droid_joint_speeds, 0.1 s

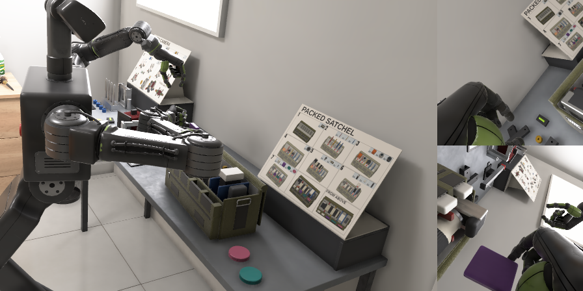R joints 90 24 -97 133 6 -61 8, 426 88 290, 95 17 -26, -17 98 0, 29, tips 15 15 124, 15 75 126, 6 45 63, -10 43 56, -22 42 51. L joints 97 88 -65 121 87 -75 27, 418 356 361, 17 -4 -99, -97 15 -17, 14, tips 15 -26 124, 15 -68 125, 6 -43 74, -10 -40 66, -22 -39 59. Torso joints 429. Base. Camera 43 -1255 814, 31 87 -38, 95 -29 12

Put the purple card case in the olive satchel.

[-0.59, 0.02, -0.33, -0.19, -0.81, 0.11, 0.08, 0.85, 0.000, 0.000, 0.000, 0.000, 0.000, 0.000, 0.000, 0.000, 0.000, 0.000, 0.000, 0.000, 0.000, 0.000, 0.000, -0.02, 0.01, -0.01, 0.01, -0.01, 0.03, 0.00, 0.85, 0.000, 0.000, 0.000, 0.000, 0.000, 0.000, 0.000, 0.000, 0.000, 0.000, 0.000, 0.000, 0.000, 0.000, 0.000, 0.007, 0.000, 0.000, 0.00]
